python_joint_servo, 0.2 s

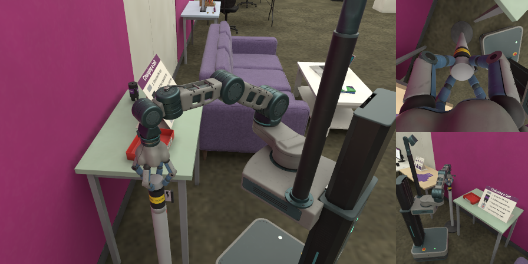R joints 20 -99 53 45 0 82 -131, 320 451 162, 0 0 -100, -87 -49 0, 48, tips 0 -34 156, 34 0 156, 0 33 157, -33 0 156. Torso joints 587. Base. Camera -269 854 833, 57 -59 -56, -72 -69 0
arm.servo_j([0.356, -1.725, 0.927, 0.781, 0.000, 1.436, -2.282])
arm.gripper.move(0.048)
arm.move_thumb(0.000, -0.034, 0.156)
arm.move_index(0.034, 0.000, 0.156)
arm.move_middle(0.000, 0.033, 0.157)
arm.move_ring(-0.033, 0.000, 0.156)
torso.move(0.587)
base.move(0.000, 0.000, 0.000)

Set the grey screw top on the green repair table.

arm.servo_j([0.357, -1.731, 0.864, 0.798, 0.077, 1.473, -2.327])
arm.gripper.move(0.033)
arm.move_thumb(0.000, -0.012, 0.147)
arm.move_index(0.001, 0.000, 0.139)
arm.move_middle(0.000, -0.001, 0.139)
arm.move_ring(0.001, 0.000, 0.139)
